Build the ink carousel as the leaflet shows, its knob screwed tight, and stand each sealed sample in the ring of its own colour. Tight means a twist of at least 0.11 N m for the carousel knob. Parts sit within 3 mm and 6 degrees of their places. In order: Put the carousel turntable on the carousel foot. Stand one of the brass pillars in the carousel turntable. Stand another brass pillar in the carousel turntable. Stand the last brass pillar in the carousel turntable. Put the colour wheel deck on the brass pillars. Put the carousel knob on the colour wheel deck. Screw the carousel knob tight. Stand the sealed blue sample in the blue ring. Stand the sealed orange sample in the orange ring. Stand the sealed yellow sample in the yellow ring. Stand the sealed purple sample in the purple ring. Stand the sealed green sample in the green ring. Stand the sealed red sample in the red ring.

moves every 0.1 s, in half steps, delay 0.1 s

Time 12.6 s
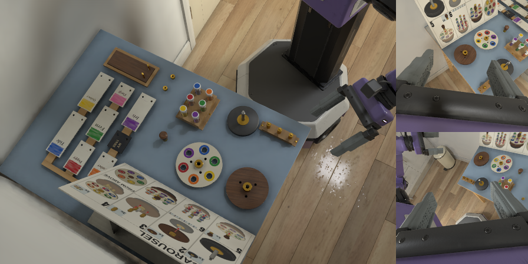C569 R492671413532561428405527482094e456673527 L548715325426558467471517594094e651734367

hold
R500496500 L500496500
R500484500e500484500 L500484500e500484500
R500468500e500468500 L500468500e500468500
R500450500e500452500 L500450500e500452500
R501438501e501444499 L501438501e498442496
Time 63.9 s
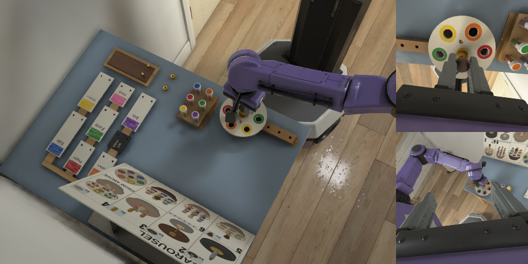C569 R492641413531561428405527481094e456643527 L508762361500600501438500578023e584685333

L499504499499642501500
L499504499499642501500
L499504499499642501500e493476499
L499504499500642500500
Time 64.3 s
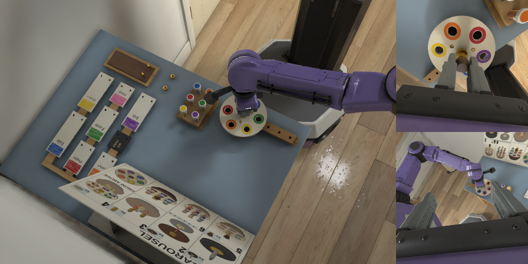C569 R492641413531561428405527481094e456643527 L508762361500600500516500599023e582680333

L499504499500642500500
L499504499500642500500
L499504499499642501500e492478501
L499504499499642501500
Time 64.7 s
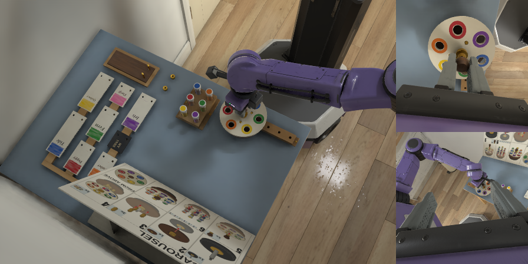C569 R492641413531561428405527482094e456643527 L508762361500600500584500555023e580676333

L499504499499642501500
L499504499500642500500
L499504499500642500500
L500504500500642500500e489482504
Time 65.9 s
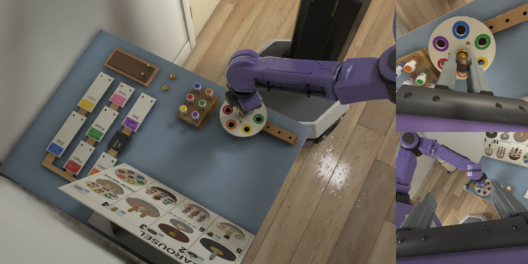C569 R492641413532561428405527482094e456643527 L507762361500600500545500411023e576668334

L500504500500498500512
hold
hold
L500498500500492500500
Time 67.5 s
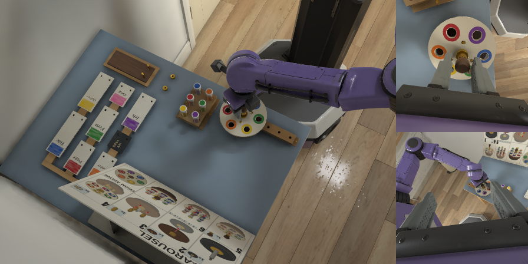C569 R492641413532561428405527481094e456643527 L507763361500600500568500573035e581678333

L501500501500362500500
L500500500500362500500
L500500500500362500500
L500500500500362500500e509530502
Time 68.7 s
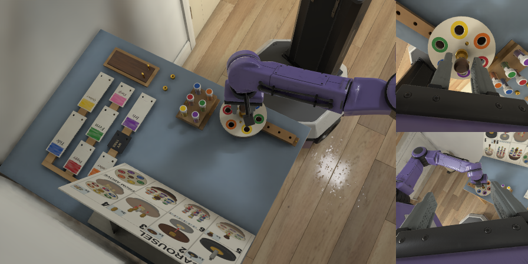C569 R492641413532561428405527482094e456642527 L507763361500600500401500489035e586692335

L500500500500362500500
L500500500500370500500
L500500500500408500500
L500500500500450500500
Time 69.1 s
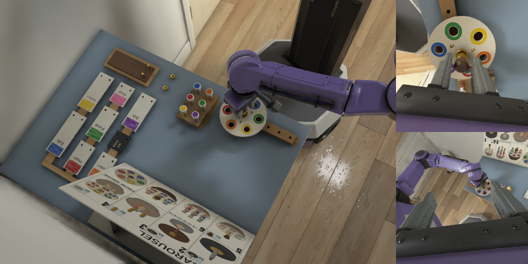C569 R492641413532561428405527482094e456642527 L507763361500600500442500418035e587696336

hold
L500500500500496500466
hold
hold
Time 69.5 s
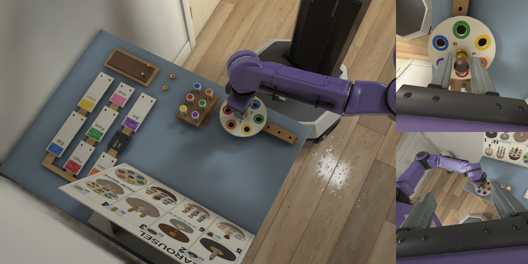C569 R492641413532561428405527482094e456642527 L507763361500600500449500414023e587696336

hold
L499500499500508500500
L500500500500548500500
L499500499500592500500e496486496
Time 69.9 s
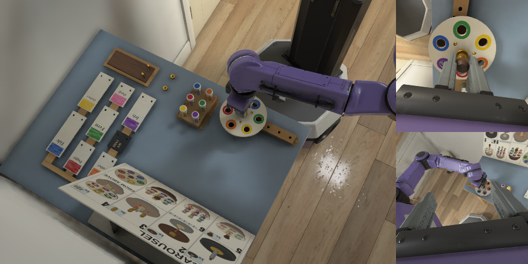C569 R492641413532561428405527482094e456642527 L508763361500600500443500418023e587696336

L500500500500626500500
L500500500499638499500
L500500500499640499500
L500500500499642499500
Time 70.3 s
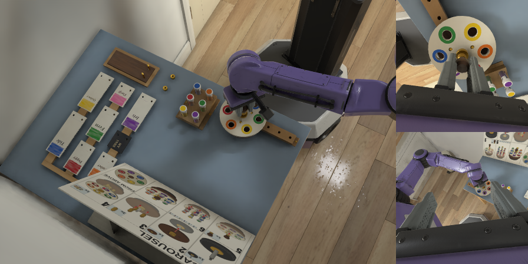C569 R492641413532561428405527482094e456643527 L507763361500600500400500490023e586692335

L500500500500642500500
L500500500500642500500
L500500500500642500500e493474496
L500500500500642500500
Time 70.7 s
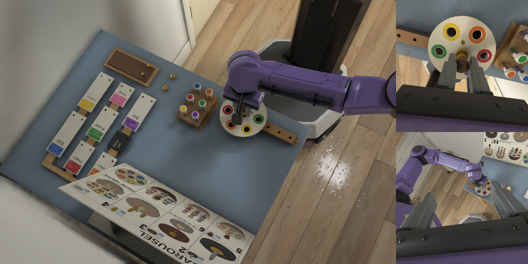C569 R492641413532561428405527482094e456643527 L507763361500600500419500559023e584686334

L500500500500642500500
L499500499500642500500
L499502499499642501500
L499502499499642501500e493478499
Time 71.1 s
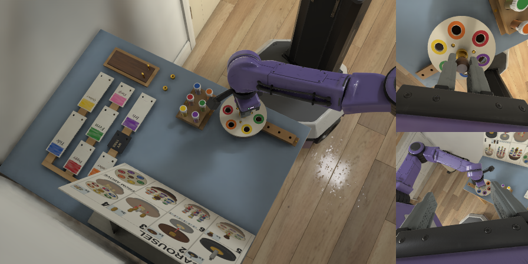C569 R492641413531561428405527482094e456643527 L507763361500600500500500600023e582681333

L500502497499642501500
L500502497500642500500
L500502497500642500500
L499502499499642501500
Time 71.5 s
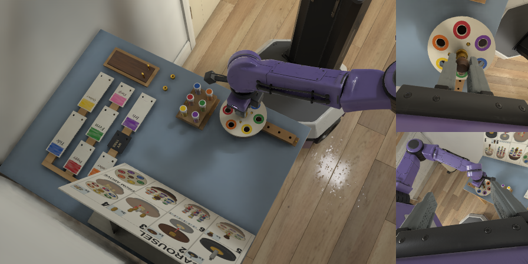C569 R492641413532561428405527482094e456643527 L507763361500600500567500575023e581677333

L499502499499642501500e487478502
L499502499499642501500
L499502499500642500500
L499502499500642500500
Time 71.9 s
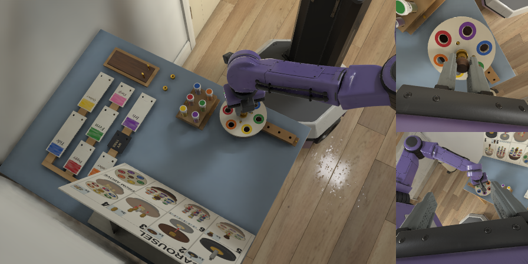C569 R492641413532561428405527482094e456643526 L508763361500600500600500501023e579673334

L499502499499642501500
L499502499499640501500e496484502
L499502499500642500500
L499502499500634500500
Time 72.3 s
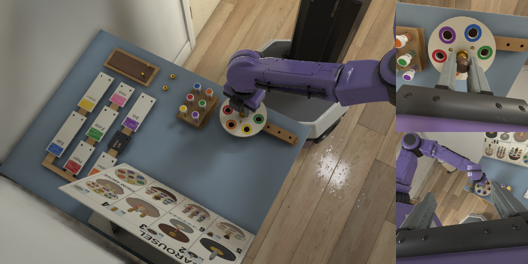C569 R492641413532561428405527482094e456643526 L508763361500600500568500427023e577669334

L499502499500596500500
hold
L499502499500516500500
hold
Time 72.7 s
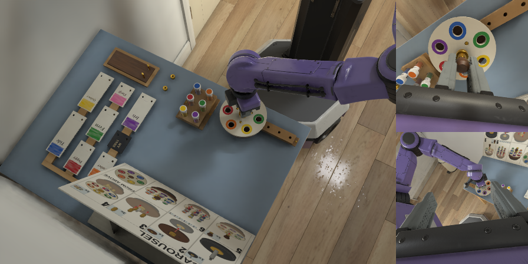C569 R492641413532561428405527481094e456643526 L508763361500600500532500405023e576668335

hold
hold
L499502499500500500514
L499502499500500500512
hold
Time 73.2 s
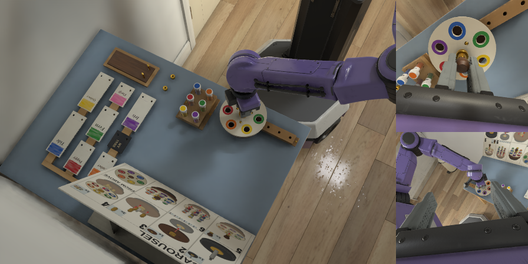C569 R492641413532561428405527482094e456643526 L507763361500600500532500405037e576668335

hold
L501498501500474500500
L501498501500430500500
L501500501500390500500
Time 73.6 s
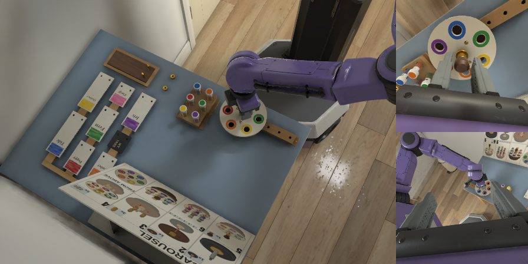C569 R492641413532561428405527482094e456643526 L507763361500600500545500410035e576668335

L500500500500368500500
L501500499500360500500e517526493
L500500500499358501500
L500500500500358500500
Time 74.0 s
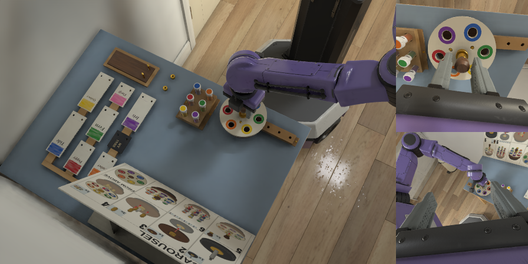C569 R492641413532561428405527481094e456643526 L507763361500600500595500469035e578672334

L500500500500358500500
L500500500500358500500
L500500500499358501500
L501500501499358501500e513526498
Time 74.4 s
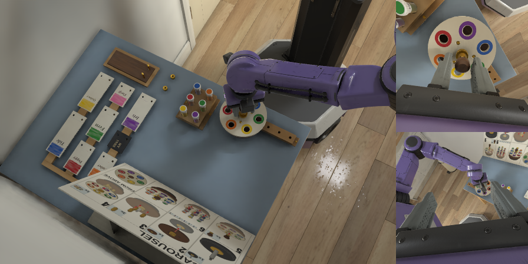C569 R492641413532561428405527482094e456642527 L507763361500600500587500549035e579675333

L500500500499358501500
L500500500500358500500
L500500500500360500500
L500500500501360501500e513530501
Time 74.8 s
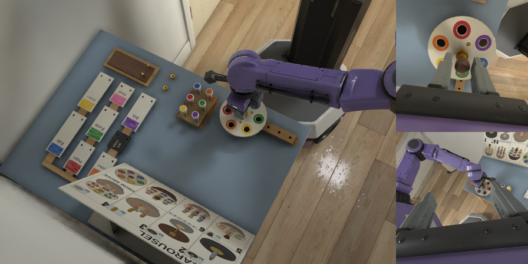C569 R492641413532561428405527482094e456643526 L507763361500600500532500595035e581680333

L500500500500360500500
L500500500500358500500
L500500500500358500500
L500500500500358500500
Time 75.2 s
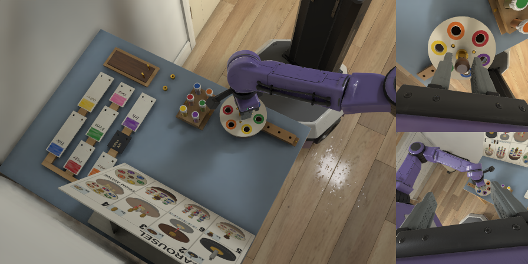C569 R492641413532561428405527482094e456643527 L507763361500600500443500582035e583684333

L500500500500358500500e513532503
L501500501500358500500
L500500500500358500500
L500500500500360500500
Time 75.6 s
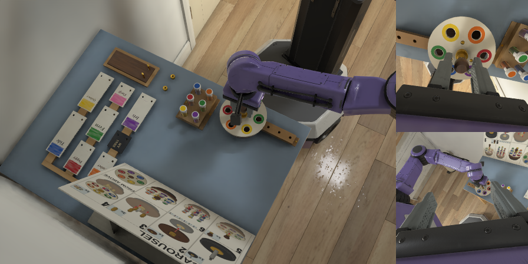C569 R492641413532561428405527482094e456642527 L507763361500600500401500513035e585690334

L500500500500360500500
L500500500500358500500
L500500500500358500500e508536509
L501500499500382500500
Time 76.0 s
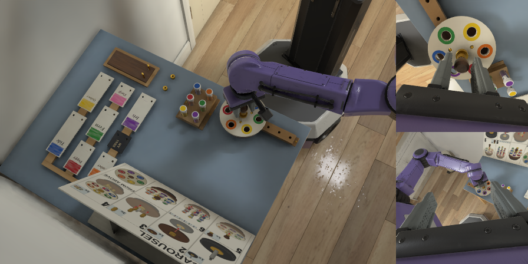C569 R492641413532561428405527482094e456642527 L507763361500600500417500444035e586694335

L500500500500428500500
hold
hold
L501502501500500500466
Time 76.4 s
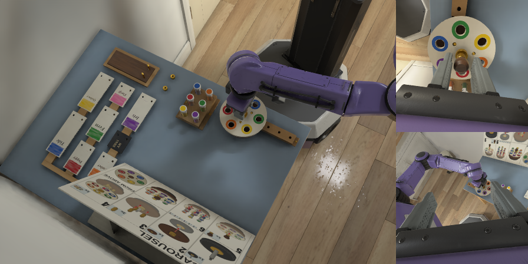C569 R492641413532561428405527482094e456643527 L507763361499600500447500415035e587697336

hold
L501500499500500500500
hold
L501500499501524499500
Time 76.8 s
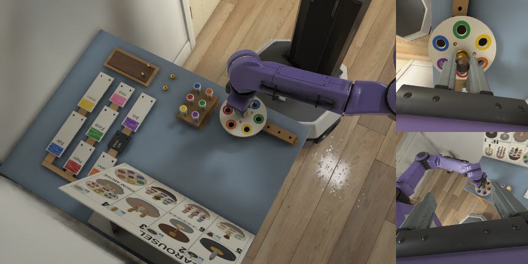C569 R492641413532561428405527482094e456643527 L507763361499600500447500415023e587697336

L501500499500570500500
L501500499500610500500
L501500499499634499500
L500500497499640499500
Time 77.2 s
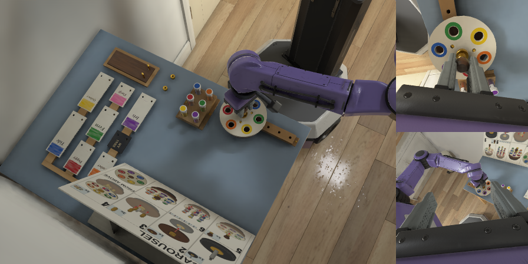C569 R492641413532561428405527482094e456643527 L507763361499600500408500461023e586693335

L500500497499642499500
L500500497499642499500
L500502497499642499500e490476496
L500502497499642499500
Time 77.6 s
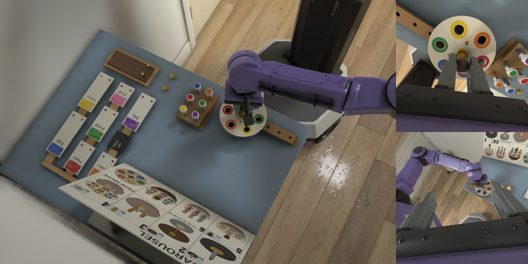C569 R492641413532561428405527482094e456643527 L508763361500600500405500532023e584688334

L500502497500642500500
L500502497499642501500
L499502499499642501500
L499502499499644501500
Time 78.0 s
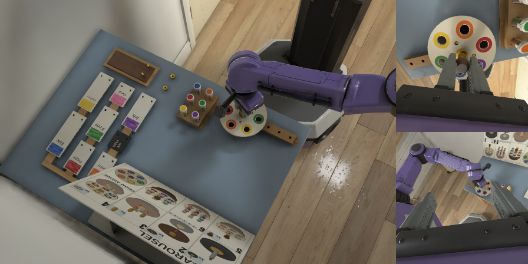C569 R492641413532561428405527481094e456643527 L508763361500600500460500592023e583683333

L499502499500644500500
L499502499500642500500e493478499
L499502499499642501500
L499502499499642501500
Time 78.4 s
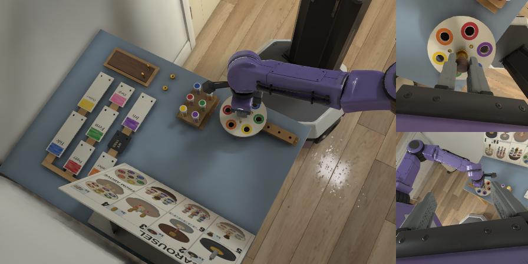C569 R492641413532561428405527481094e456643527 L508763361500600500550500586023e581679333

L499502499499642501500
L499502499500642500500
L499502499500642500500
L499502499499642501500e493482502
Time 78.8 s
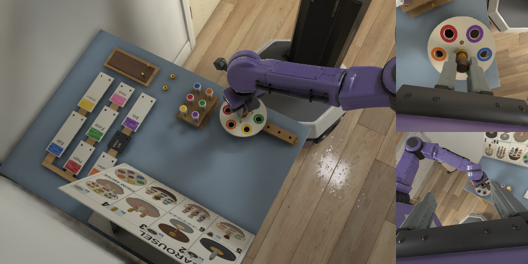C569 R492641413531561428405527481094e456643527 L508763361500600500598500521023e579674334

L500502500499642501500
L500502500500642500500
L500502500500642500500
L500502500500642500500
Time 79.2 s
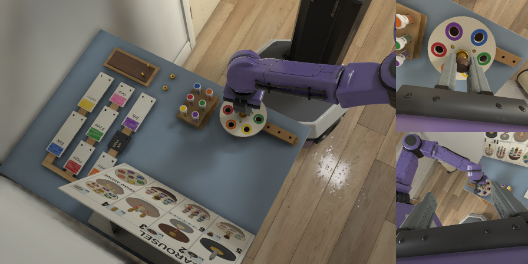C569 R492641413532561428405527482094e456643526 L507763361500600500581500442023e577671334

L500502500500642500500
L500502500500618500500
L500502500500574500500
hold
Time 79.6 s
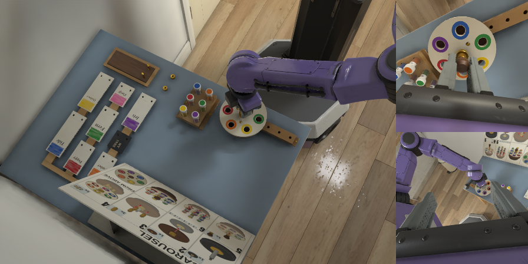C569 R492641413532561428405527482094e456643526 L507763361500600500532500405023e576667335

hold
hold
hold
L500502500500498500515
L500502500500498500512
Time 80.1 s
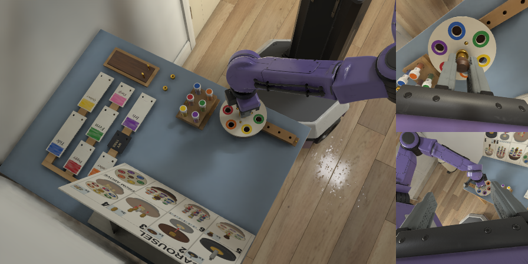C569 R492641413532561428405527482094e456643526 L508763361500600500531500405031e576667335

hold
hold
L500498500500476500500
L500498500500436500500e510518495
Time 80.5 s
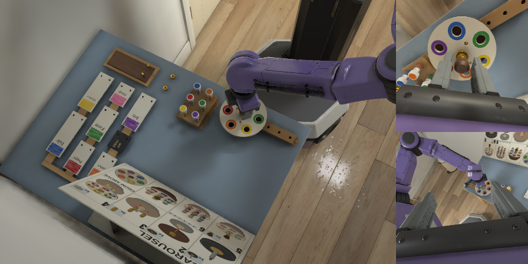C569 R492641413532561428405527482094e456643526 L507763361500600500533500406035e576667335

L500500500500396500500
L501500499500376500500
L501502499500368500500
L500500500499368501500
